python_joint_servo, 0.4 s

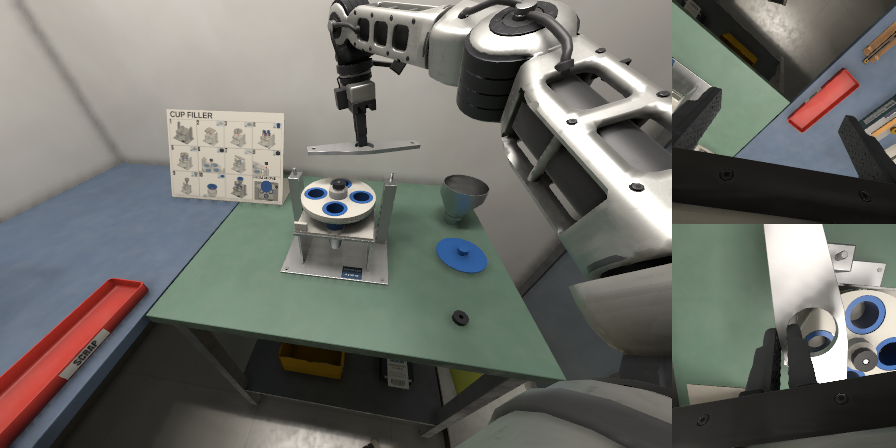R joints 113 19 -117 37 -71 101 115, 590 -283 272, -4 -17 -99, -98 21 0, 8. L joints -14 143 63 94 -32 111 -127, 288 184 475, 0 0 -100, 0 100 0, 110. Torso joints 425. Base. Head -22 40. Camera 119 -32 458, 71 -28 -64, -37 -93 0
right.servo_j([1.978, 0.330, -2.043, 0.643, -1.236, 1.766, 2.011])
right.gripper.move(0.008)
left.servo_j([-0.253, 2.490, 1.096, 1.642, -0.552, 1.931, -2.215])
left.gripper.move(0.110)
torso.move(0.425)
base.move(0.000, 0.000, 0.000)
head.move(-0.378, 0.697)

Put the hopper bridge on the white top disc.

right.servo_j([1.930, 0.248, -2.032, 0.622, -1.190, 1.779, 2.376])
right.gripper.move(0.000)
left.servo_j([-0.252, 2.492, 1.096, 1.642, -0.551, 1.930, -2.213])
